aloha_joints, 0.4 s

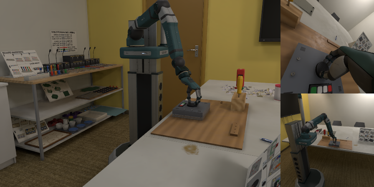R joints -56 61 99 -17 -4, 377 495 76, 3 -2 -100, 52 86 0, 31, tips 15 24 125, 24 72 126, 6 69 125. Torso joints 737. Base. Camera 1638 762 416, -88 -41 -22, -42 91 -1
[-0.979, 1.061, 1.721, -0.289, -0.062, 0.33, 0.015, 0.024, 0.125, 0.024, 0.072, 0.126, 0.006, 0.069, 0.125, 0.737, 0.000, 0.000, 0.000]

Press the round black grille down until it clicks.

[-0.979, 1.052, 1.734, -0.295, -0.063, 0.52, 0.015, 0.008, 0.124, 0.024, 0.083, 0.125, 0.006, 0.082, 0.125, 0.737, 0.000, 0.000, 0.000]
